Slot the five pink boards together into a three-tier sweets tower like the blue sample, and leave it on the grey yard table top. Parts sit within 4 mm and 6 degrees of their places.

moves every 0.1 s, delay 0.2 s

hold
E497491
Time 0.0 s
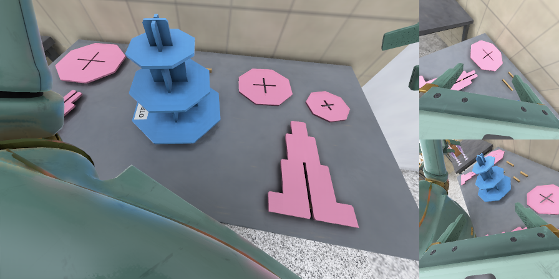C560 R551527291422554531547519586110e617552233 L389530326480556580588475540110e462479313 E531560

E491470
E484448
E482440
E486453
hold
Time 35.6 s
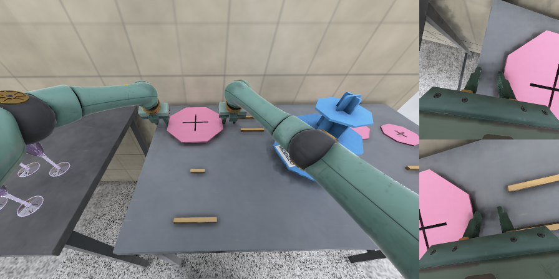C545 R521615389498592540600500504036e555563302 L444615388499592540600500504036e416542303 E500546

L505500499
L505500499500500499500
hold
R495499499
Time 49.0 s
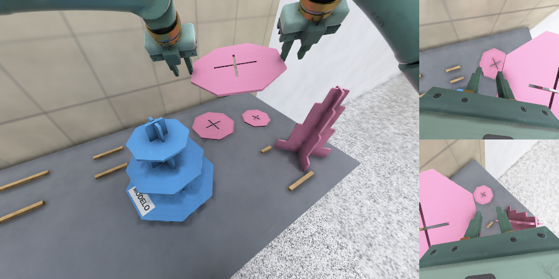C545 R555536362518583553598482495033e595529296 L480547366510584553599488499033e417501292 E500546

B506492490
B505493491
B504494491
B504495493
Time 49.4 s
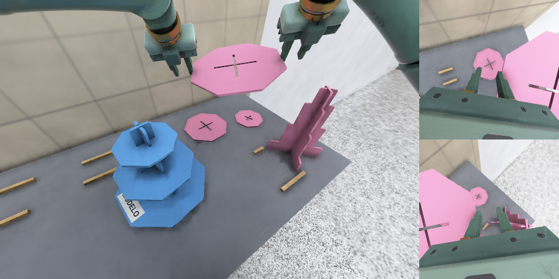C545 R555536362518583553598482495033e595529296 L480547366510584553599488499033e417501292 E500546

B503496495
B502497496
B501498497
hold
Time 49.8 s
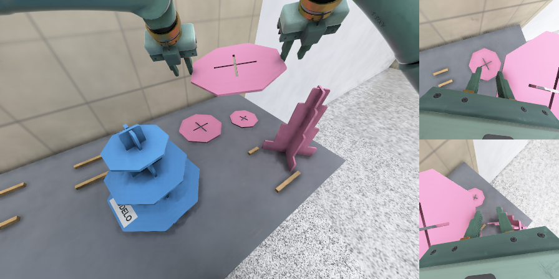C545 R555536362518583553598482495033e595529296 L480547366510584553599488499033e417501292 E500546

B501499499
B502498498
B503497496
B503496494
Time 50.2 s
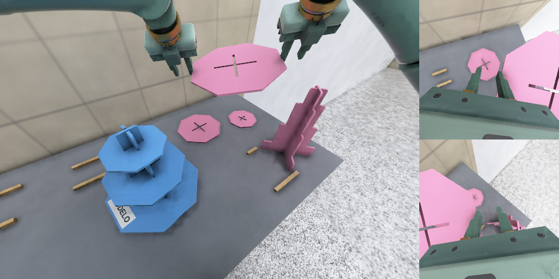C545 R555536362518583553598482495033e595529297 L480547366511584554599488499033e417501292 E500546

B504494492
B505493491
B505493490
B506492490
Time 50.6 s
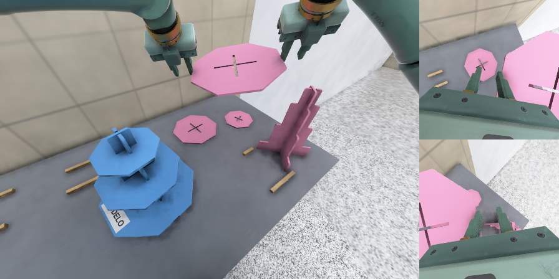C545 R555536362518583554598482495033e595529297 L480547366511584554599488499033e417501292 E500546

B506492489
B506492488
B506491488
B507491489
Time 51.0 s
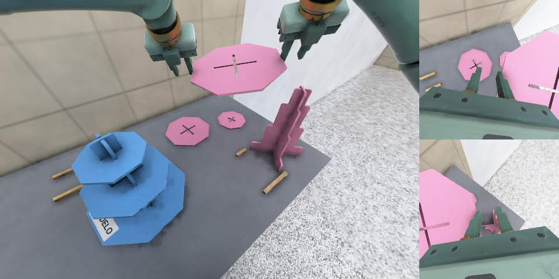C545 R555536362518583553598482495033e594529297 L480547366511584554599488499033e416501291 E500546

B506492489
B506492489
B506492490
B505493491
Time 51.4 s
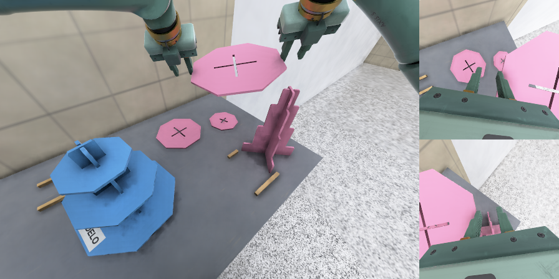C545 R555536362518583553598482495033e595529297 L480547366511584554599488499033e417501292 E500546

B504495493
B503496494
B502497495
B502498497
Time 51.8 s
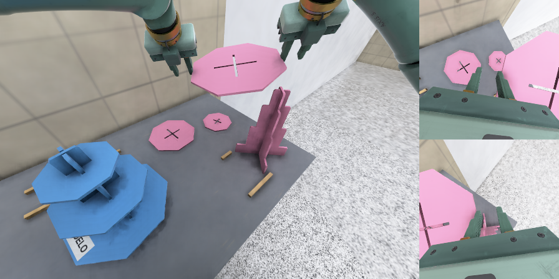C545 R554536362518583553598482495033e594529297 L480547366510584554599488499033e417501292 E500546

hold
B501498498
B502496495
B504494492
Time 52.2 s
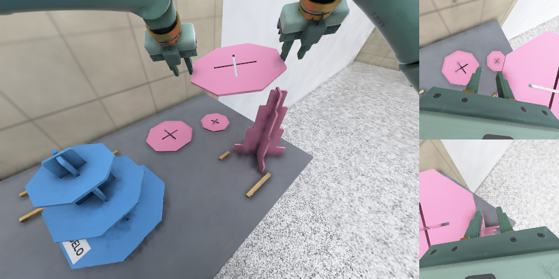C545 R555536362518583553598482495033e595529297 L480547366511584553599488499033e417501292 E500546

B505494492
B504495493
B502497496
hold
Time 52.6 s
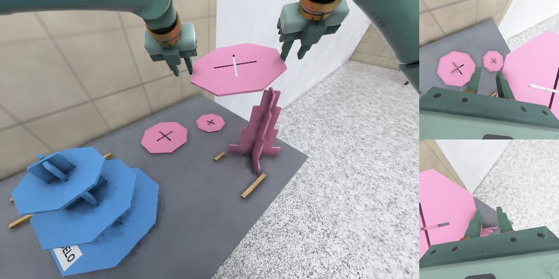C545 R554536362518583553598482495033e594529296 L480547366510584553599488499033e416501292 E500546

hold
hold
hold
hold
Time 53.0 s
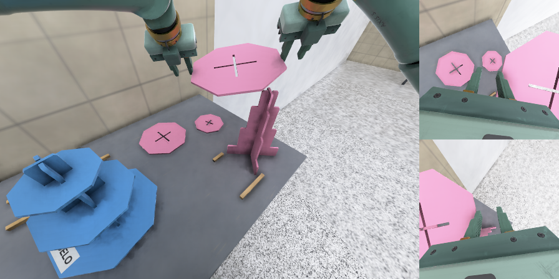C545 R555536362518583553598482495033e595529297 L480547366511584554599488499033e417501292 E500546

hold
R498500490500498502500 L517497490
R509499483501498501500 L524499483501503495500
R520499470503499500500 L535503472503503493500
R526499462504499498500e541496471 L542507464505503492500
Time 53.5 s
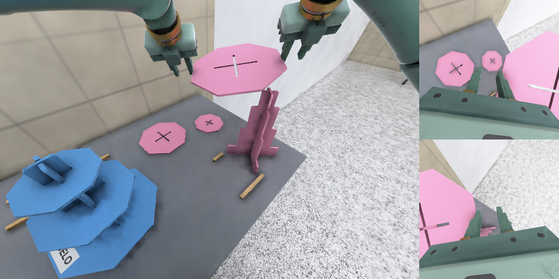C545 R557536360519582554598481495034e599529294 L482548364511584554599488499033e418500292 E500546

R529500459505500497500e541495467 L547510464505504491500
R529501464505500497500e536498467 L546509468505504491500
R521502475503500498500e526502475 L538506477503503493500
R512501485502499499500e515504485 L528502485502503495500
